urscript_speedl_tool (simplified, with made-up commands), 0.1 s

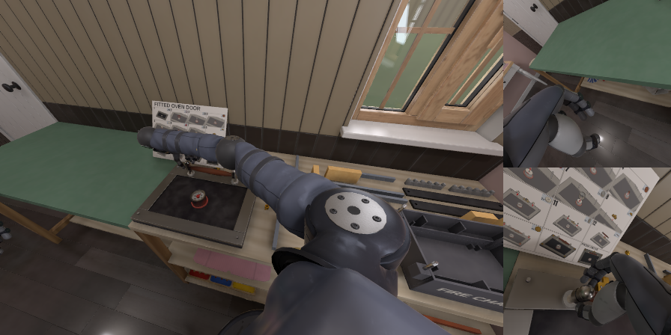R -292 498 580, 0 100 1, 59 -1 80, 31, tips 12 23 124, 24 69 125, 5 69 125, -10 42 57, -22 41 52. L -664 443 191, 0 100 0, 61 0 -79, 29, tips 15 -24 125, 24 -69 125, 6 -69 126, -10 -40 66, -21 -39 60. Base. Head -51 42. Camera 597, 0 67 74, 100 0 0

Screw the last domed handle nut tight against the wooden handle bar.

right: speedl(in_tool([0.000, 0.000, 0.000, 0.00, 0.00, 0.00]), a=5)
right: rq_move(164)
right: set_thumb([0.000, 0.000, 0.000])
right: set_index([0.000, 0.000, 0.000])
right: set_middle([0.000, 0.000, 0.000])
right: set_ring([0.000, 0.000, 0.000])
right: set_little([0.000, 0.000, 0.000])
left: speedl(in_tool([0.000, 0.000, 0.000, 0.00, 0.00, 0.00]), a=5)
left: rq_move(176)
left: set_thumb([0.000, 0.000, 0.000])
left: set_index([0.000, 0.000, 0.000])
left: set_middle([0.000, 0.000, 0.000])
left: set_ring([0.000, 0.000, 0.000])
left: set_little([0.000, 0.000, 0.000])
set_base([0.000, 0.000, 0.00])
set_head([0.00, 0.00])
